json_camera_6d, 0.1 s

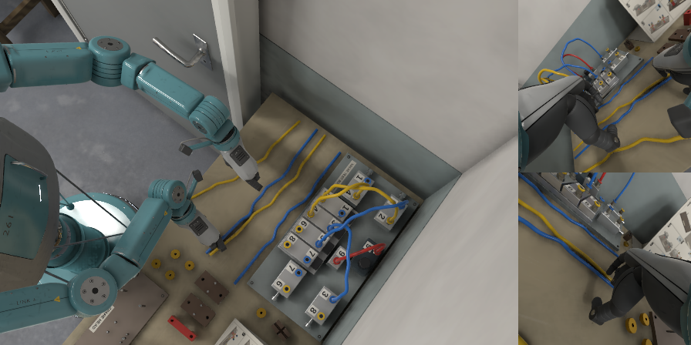R -131 165 1394, 0 26 97, 66 72 -20, 35, tips 15 12 111, 15 81 112, 7 44 74. L -39 8 1311, 1 26 97, -73 -66 19, 35, tips 15 -13 111, 15 -81 112, 6 -43 75. Base. Camera 1406, -1 -26 -97
{"right": {"position": [-0.131, 0.165, 1.394], "rotation": [0.749, -0.641, 0.168, 0.662, 0.723, -0.197], "gripper": 0.035, "thumb": [0.015, 0.012, 0.111], "index": [0.015, 0.081, 0.112], "middle": [0.007, 0.044, 0.074]}, "left": {"position": [-0.039, 0.008, 1.311], "rotation": [-0.684, 0.707, -0.183, -0.730, -0.658, 0.185], "gripper": 0.035, "thumb": [0.015, -0.013, 0.111], "index": [0.015, -0.081, 0.112], "middle": [0.006, -0.043, 0.075]}, "base": [0.000, 0.000, 0.000]}

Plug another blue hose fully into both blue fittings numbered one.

{"right": {"position": [-0.128, 0.167, 1.404], "rotation": [0.751, -0.640, 0.164, 0.660, 0.724, -0.198], "gripper": 0.035, "thumb": [0.015, 0.012, 0.111], "index": [0.015, 0.081, 0.112], "middle": [0.007, 0.043, 0.074]}, "left": {"position": [-0.039, 0.008, 1.311], "rotation": [-0.683, 0.707, -0.183, -0.730, -0.658, 0.185], "gripper": 0.035, "thumb": [0.015, -0.013, 0.111], "index": [0.015, -0.081, 0.112], "middle": [0.006, -0.044, 0.074]}, "base": [0.000, 0.000, 0.000]}
